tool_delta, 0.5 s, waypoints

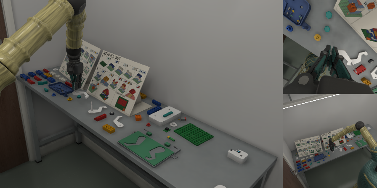R -364 670 1496, 0 100 0, 92 0 -38, 6. Base. Camera 781, 1 43 90, 100 -3 0

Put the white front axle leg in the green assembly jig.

R461596459500500543494 B500500500
